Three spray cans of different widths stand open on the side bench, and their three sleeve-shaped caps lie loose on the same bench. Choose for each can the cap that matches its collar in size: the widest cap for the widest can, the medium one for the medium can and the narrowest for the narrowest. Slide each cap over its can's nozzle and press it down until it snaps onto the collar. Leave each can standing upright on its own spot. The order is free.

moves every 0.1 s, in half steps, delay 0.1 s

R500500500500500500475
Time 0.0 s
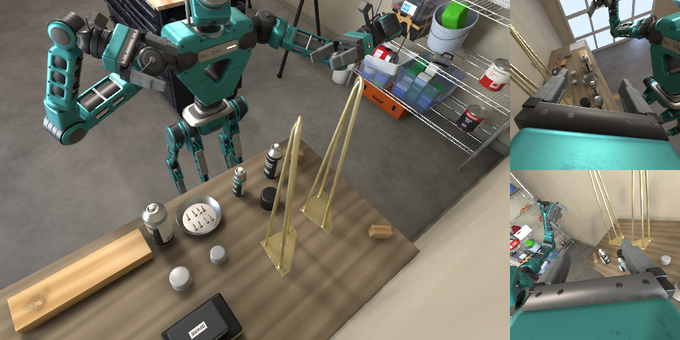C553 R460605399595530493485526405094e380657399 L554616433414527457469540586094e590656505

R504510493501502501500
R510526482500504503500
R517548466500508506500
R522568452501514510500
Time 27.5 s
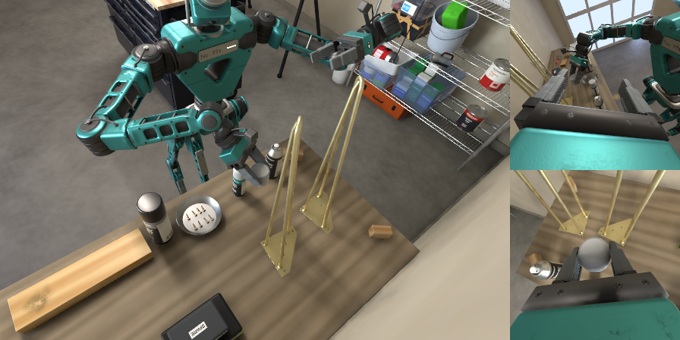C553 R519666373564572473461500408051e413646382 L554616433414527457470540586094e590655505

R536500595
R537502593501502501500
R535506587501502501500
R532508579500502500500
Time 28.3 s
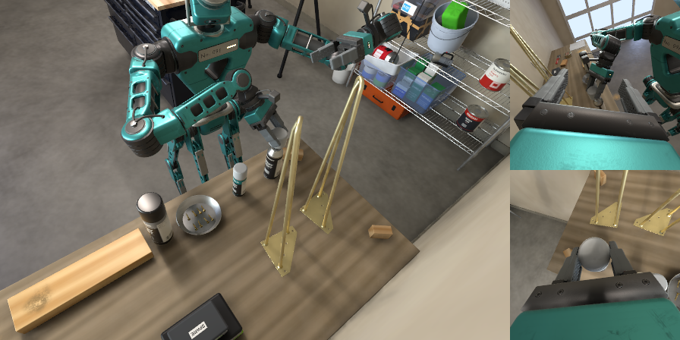C553 R533668407563572471458500409051e440645382 L554616433414527457469540586094e590655505

hold
hold
R500510500
R500522503
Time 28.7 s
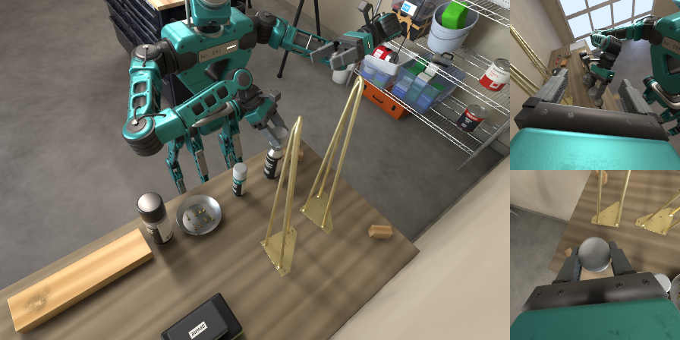C553 R533668408563572471458500409051e440644382 L554616433414527457469540586094e590656505

R500528503
R500530500
R499530499
R500526500500502500500
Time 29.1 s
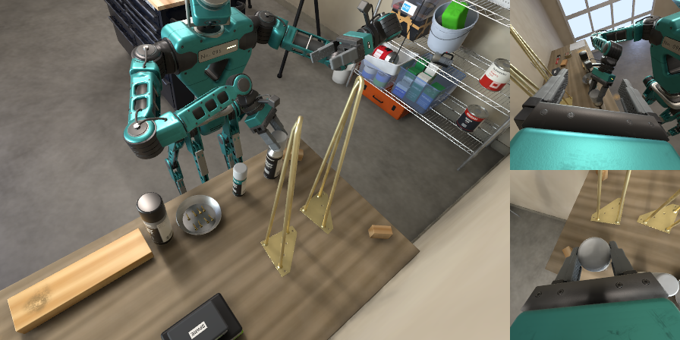C553 R533674408563572471458500409052e439647382 L554616433414527457469540586094e590656505

R500522500
R500518500
R500518500501500501500
R500518500
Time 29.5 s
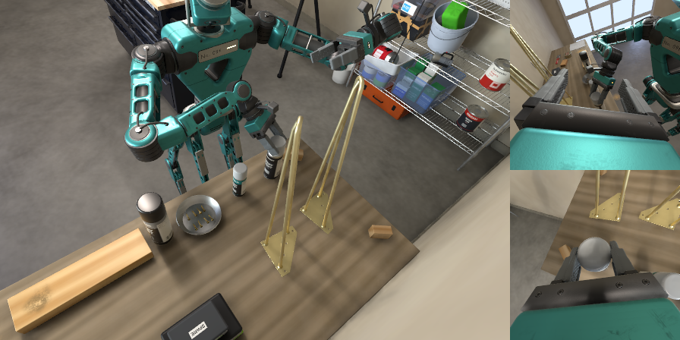C553 R533679408563572470457500409054e439650382 L554616433414527457469540586094e590656505

R500520500501500504500
R500530500
R499538499504500507500
R499542499
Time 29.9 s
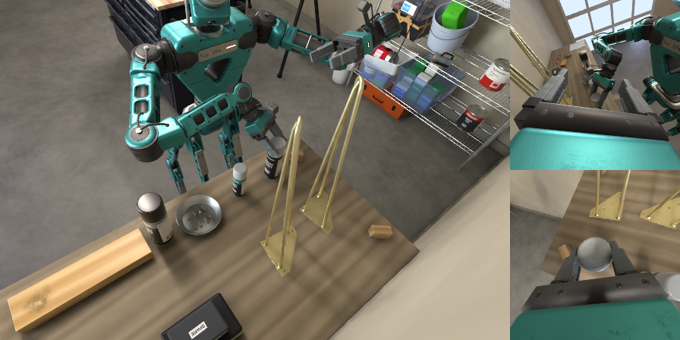C553 R533680408563572470457500409054e439651382 L553616434414527457470540586094e590656505

R499544499504500510500
hold
hold
R499528499504500507500
R499514499501500504500
